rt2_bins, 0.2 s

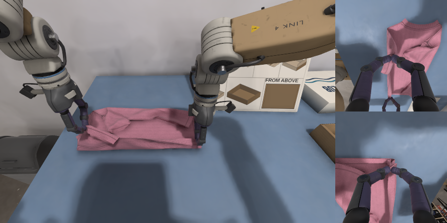R 390 -97 843, -13 0 -99, -99 -2 13, 0, tips 0 -9 144, 0 7 143. L 383 243 916, -2 -1 -100, 100 8 -2, 0, tips 0 8 144, 0 -6 143. Base. Head 0 45. Camera 118 1 1244, 70 0 -71, 0 -100 0

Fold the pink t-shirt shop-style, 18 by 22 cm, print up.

0 131 128 128 128 134 128 255 128 128 128 128 128 128 136 128 127 121 132 118 255 128 128 128 128 128 128 128 128 128 128 128
